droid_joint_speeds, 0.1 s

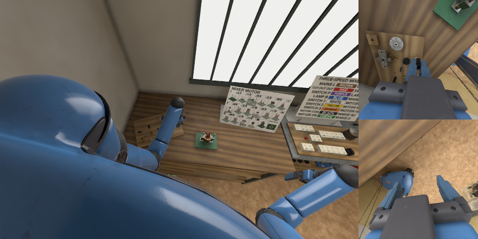R joints 31 15 99 0 -113 -31, 452 -441 202, 0 0 -100, 0 -100 0, 94. L joints 7 6 100 -1 -106 -54, 468 265 149, 0 1 -100, -73 -69 -1, 13. Torso joints 830. Base. Head 30 58. Camera 90 35 922, 46 27 -85, 50 -87 0

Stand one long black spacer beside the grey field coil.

[0.00, 0.00, 0.00, 0.00, 0.00, 0.00, 0.00, -0.57, 0.08, 0.13, 0.00, -0.22, 0.57, 1.00, 0.000, 0.000, 0.000, 0.00, 0.00, 0.00]
